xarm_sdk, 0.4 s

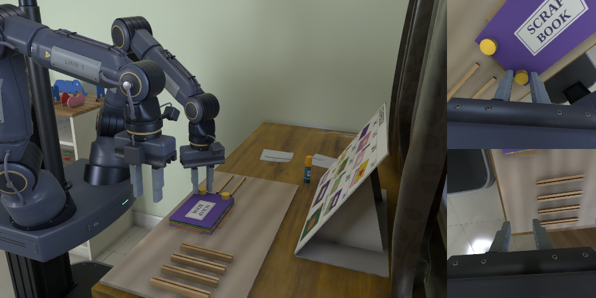R 459 -238 160, -1 0 -100, 100 -6 -1, 36. L 457 30 47, 0 0 -100, -75 -66 0, 28. Base. Camera 838 -817 510, -33 88 -35, 93 36 1
right.set_servo_cartesian([458.6, -238.4, 160.2, -179.5, 0.2, 86.8])
right.set_gripper_position(275)
left.set_servo_cartesian([456.9, 30.2, 46.9, 179.8, 0.1, -48.9])
left.set_gripper_position(214)
base.move(0.0, 0.0, 0.0)

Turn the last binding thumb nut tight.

right.set_servo_cartesian([458.6, -238.2, 160.2, -179.5, 0.2, 86.8])
left.set_servo_cartesian([457.1, 30.1, 46.8, 180.2, 0.0, -47.2])
left.set_gripper_position(90)
